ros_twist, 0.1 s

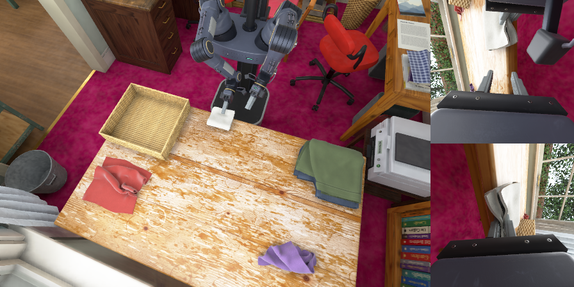R 484 2 771, 93 1 -36, 36 0 93, 10. L 440 137 824, 79 -21 -57, -55 15 -82, 40. Base. Camera 1133 221 1837, -38 -17 -91, -33 94 -4

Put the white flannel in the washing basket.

right_twist: {linear: {x: 0.000, y: 0.000, z: 0.000}, angular: {x: 0.00, y: 0.00, z: 0.00}}
right_gripper: {position: 0.006}
left_twist: {linear: {x: 0.000, y: 0.000, z: 0.000}, angular: {x: 0.00, y: 0.00, z: 0.00}}
left_gripper: {position: 0.040}
cmd_vel: {linear: {x: 0.000, y: 0.000}, angular: {z: 0.00}}
